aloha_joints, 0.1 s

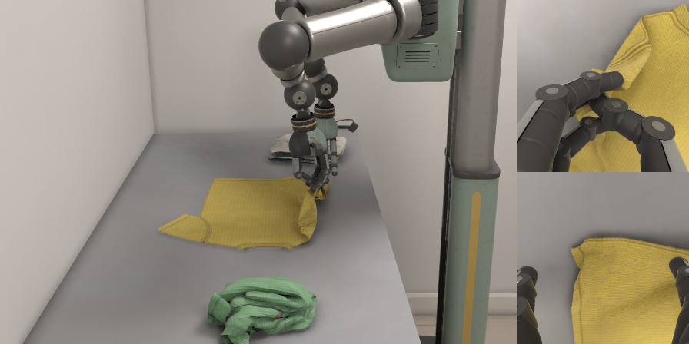R joints 83 26 -125 131 -63 -29 93, 281 -124 69, 1 2 -100, -10 99 2, 126, tips 0 -74 146, 23 102 129, 0 71 147, -23 99 132. L joints 86 46 -113 135 -72 -12 14, 294 190 126, -14 -2 -99, 94 31 -14, 0, tips 0 -3 140, 23 8 141, 0 -16 149, -23 8 140. Torso joints 836. Base. Camera 200 1886 763, 13 -93 -33, -99 -13 -3
[1.500, 0.796, -1.975, 2.351, -1.260, -0.216, 0.250, 0.00, 0.000, -0.003, 0.140, 0.023, 0.008, 0.141, 0.000, -0.016, 0.149, -0.023, 0.008, 0.140, 1.450, 0.462, -2.173, 2.290, -1.092, -0.515, 1.628, 1.00, 0.000, -0.074, 0.146, 0.023, 0.102, 0.129, 0.000, 0.071, 0.147, -0.023, 0.099, 0.132, 0.836, 0.000, 0.000, 0.000]

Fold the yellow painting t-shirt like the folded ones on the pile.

[1.500, 0.796, -1.975, 2.351, -1.260, -0.216, 0.250, 0.00, 0.000, -0.016, 0.130, 0.023, 0.008, 0.141, 0.000, 0.009, 0.139, -0.023, 0.007, 0.140, 1.444, 0.459, -2.180, 2.304, -1.095, -0.557, 1.652, 0.98, 0.000, -0.071, 0.145, 0.023, 0.103, 0.129, 0.000, 0.069, 0.147, -0.023, 0.103, 0.129, 0.836, 0.000, 0.000, 0.000]
